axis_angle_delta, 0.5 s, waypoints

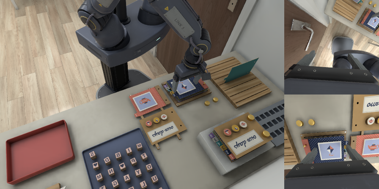R 463 -87 62, -1 -1 -100, -35 -94 1, 98. L 273 270 355, 0 0 -100, 0 -100 0, 110. Base. Camera 677 -570 668, -41 42 -81, 71 70 1

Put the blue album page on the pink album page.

right position: 0.3 0.6 -1.7; rotation: 0.74 -0.66 0.11 0.3; gripper: 7.7
left position: 0.0 0.0 0.0
base: 0.0 0.0 0.0
